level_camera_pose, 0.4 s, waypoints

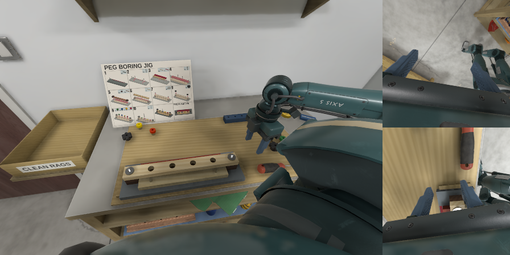R 224 391 350, 0 100 0, 29 0 -96, 57. L -558 212 -189, 0 100 0, 81 0 59, 110. Base. Head -36 42. Camera 501, 0 67 74, 100 0 0
R556598338500600500529500404057 L361553203500600500581500559110 B500500500 E500500

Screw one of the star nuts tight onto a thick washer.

R588608351500600500544500410057
